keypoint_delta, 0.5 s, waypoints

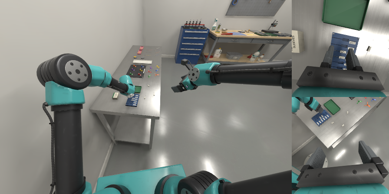R 199 349 463, -40 70 59, 67 -21 71, 94. L -133 578 637, 4 91 42, 99 0 -10, 36. Camera 654, 0 70 71, 100 0 0

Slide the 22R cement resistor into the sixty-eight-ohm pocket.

L502515504496500498509500499
